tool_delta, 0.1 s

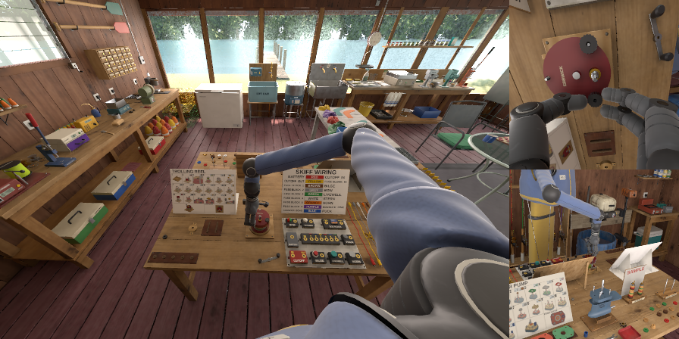R -14 830 568, 0 100 0, -22 0 -98, 20, tips 0 -22 158, 15 20 160, -15 21 160. Base. Camera 935, 0 63 77, 100 0 0

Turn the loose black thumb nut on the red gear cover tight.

R500500500500500452491t500505500i500495500m500495500 B500500500
